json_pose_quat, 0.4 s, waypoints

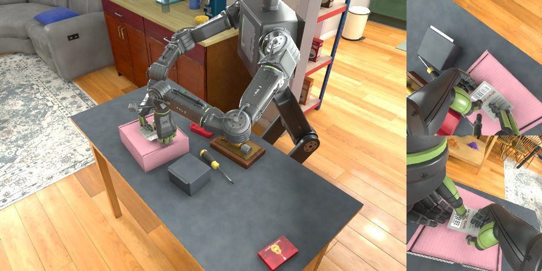R 509 123 99, -28 10 -96, 93 28 -24, 30, tips 15 24 125, 21 69 125, 4 68 125, -12 70 121, -27 72 109. L 502 188 109, 18 -63 -75, 22 -72 66, 31, tips 15 -24 124, 21 -70 125, 3 -72 126, -12 -70 122, -27 -72 109. Base. Camera 481 1151 898, -13 -75 -65, -98 18 -1
{"right": {"position": [0.509, 0.123, 0.099], "rotation": [0.141, -0.599, -0.787, 0.044], "gripper": 0.030, "thumb": [0.015, 0.024, 0.125], "index": [0.021, 0.069, 0.125], "middle": [0.004, 0.068, 0.125], "ring": [-0.012, 0.070, 0.121], "little": [-0.027, 0.072, 0.109]}, "left": {"position": [0.502, 0.188, 0.109], "rotation": [0.347, 0.927, 0.136, 0.048], "gripper": 0.031, "thumb": [0.015, -0.024, 0.124], "index": [0.021, -0.070, 0.125], "middle": [0.003, -0.072, 0.126], "ring": [-0.012, -0.070, 0.122], "little": [-0.027, -0.072, 0.109]}, "base": [0.000, 0.000, 0.000]}

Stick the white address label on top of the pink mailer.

{"right": {"position": [0.507, 0.124, 0.093], "rotation": [0.148, -0.597, -0.787, 0.047], "gripper": 0.034, "index": [0.020, 0.069, 0.125], "middle": [0.004, 0.077, 0.128], "ring": [-0.012, 0.075, 0.123], "little": [-0.027, 0.073, 0.110]}, "left": {"position": [0.492, 0.212, 0.116], "rotation": [0.348, 0.926, 0.135, 0.047], "thumb": [0.015, -0.025, 0.124], "middle": [0.004, -0.070, 0.125], "little": [-0.027, -0.071, 0.109]}}
